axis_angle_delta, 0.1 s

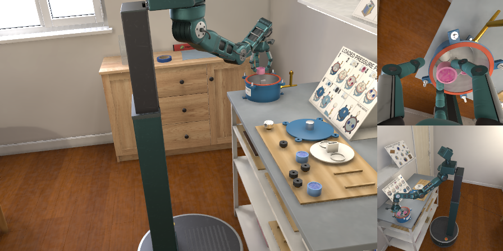R 486 442 134, 0 -1 -100, -3 -100 1, 57, tips 0 -45 152, 30 17 154, -27 16 153. Base. Camera -83 -1428 782, 8 89 -45, 99 -13 -8

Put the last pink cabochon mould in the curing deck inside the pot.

position: -0.1 -0.3 -0.5; rotation: 0.88 -0.28 -0.37 0.1; gripper: 4.2; thumb: 0.0 0.0 0.0; index: -0.4 -0.2 -0.1; middle: 0.4 -0.2 -0.1
